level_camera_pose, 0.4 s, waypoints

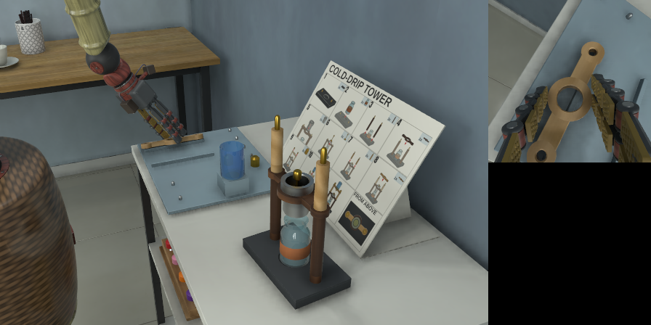R -215 615 1295, 51 84 19, 73 -30 -61, 53. Base. Camera 664, -1 48 88, 100 2 0
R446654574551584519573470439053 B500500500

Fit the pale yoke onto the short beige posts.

R460625550553584511558474423044
